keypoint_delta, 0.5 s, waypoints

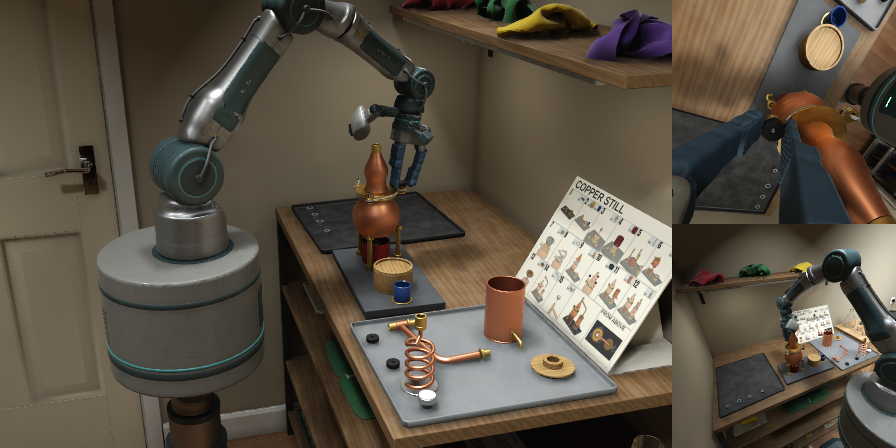R 139 598 1835, -16 98 -7, -91 -18 -37, 26. Base. Camera 825, -1 36 93, 100 2 0

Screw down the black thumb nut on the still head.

R500500489491498506519500587 B500500500
